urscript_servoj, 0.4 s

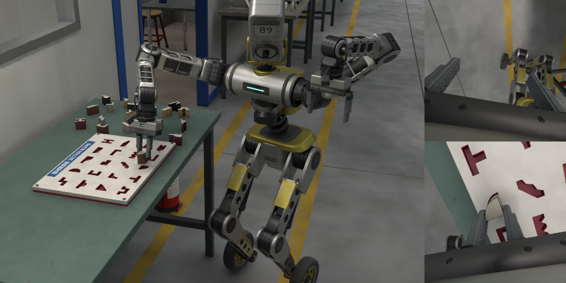R joints 116 41 -120 94 101 -67 36, 522 -204 72, 21 4 -98, 22 -98 0, 26. L joints 13 134 6 102 137 -98 13, 302 385 294, 0 0 -100, 0 -100 0, 110. Torso joints 287. Base. Camera 1714 1011 907, -72 -55 -42, -60 80 -1
servoj([2.0204, 0.7077, -2.0922, 1.6364, 1.7689, -1.1664, 0.6211]) # right
rq_move(194) # right
servoj([0.2222, 2.3318, 0.1089, 1.7850, 2.3856, -1.7165, 0.2326]) # left
rq_move(0) # left
set_torso([0.287])
set_base([0.000, 0.000, 0.0000])

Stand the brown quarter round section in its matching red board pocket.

servoj([1.9890, 0.7039, -2.1004, 1.6485, 1.7386, -1.1350, 0.6448]) # right
rq_move(255) # right
